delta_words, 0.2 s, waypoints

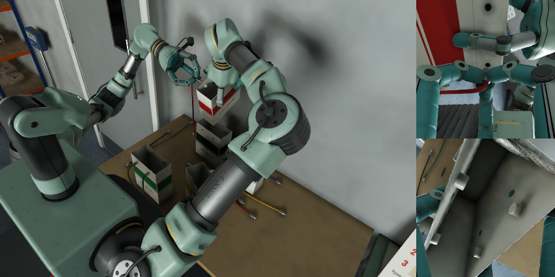R 77 461 727, 11 88 45, 76 22 -61, 74, tips 0 -52 147, 36 20 146, -37 20 146. L -9 433 739, 75 28 -59, 27 -96 -11, 6, tips 0 11 132, 10 -6 132, -10 -5 132. Base. Camera 1801, 4 68 73, 100 -6 0

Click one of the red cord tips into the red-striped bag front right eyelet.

R right 0 close 14t500510499i496495499m502495500 L right 4 near 6 tipright 1 open 1t500484486i478513479m523513477 B500500499
